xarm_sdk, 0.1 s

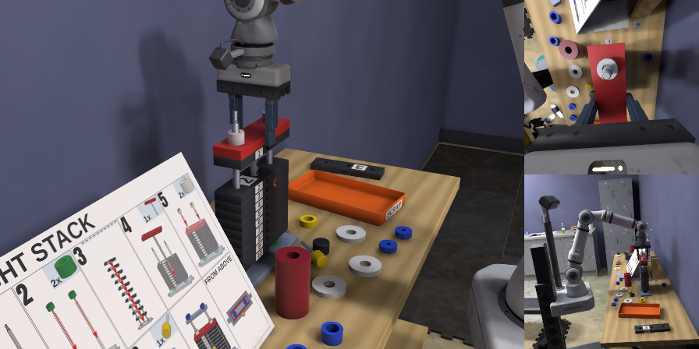R 548 -87 1067, 0 0 -100, 97 -26 0, 50. Camera 347 801 1378, 19 -90 -39, -98 -21 0
arm.set_servo_cartesian([548.1, -86.5, 1066.5, 179.9, 0.3, 75.0])
arm.set_gripper_position(386)

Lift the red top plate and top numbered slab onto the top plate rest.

arm.set_servo_cartesian([547.3, -86.3, 1079.2, 179.7, 0.2, 75.0])
arm.set_gripper_position(309)
